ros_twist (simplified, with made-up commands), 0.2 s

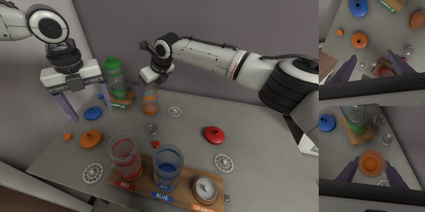R 630 78 122, 30 30 -91, 71 -71 0, 74. L 440 240 178, 0 0 -100, 50 -87 0, 96. Base. Head 3 45. Camera 151 4 511, 70 4 -71, 5 -100 0

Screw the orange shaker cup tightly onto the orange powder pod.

right_twist: {linear: {x: -0.018, y: -0.019, z: 0.070}, angular: {x: 0.01, y: 0.00, z: 0.13}}
right_gripper: {position: 0.063}
left_twist: {linear: {x: 0.000, y: 0.000, z: 0.000}, angular: {x: 0.00, y: 0.00, z: 0.00}}
left_gripper: {position: 0.096}
cmd_vel: {linear: {x: 0.000, y: 0.000}, angular: {z: 0.00}}
head: {pan: 0.00, tilt: 0.00}
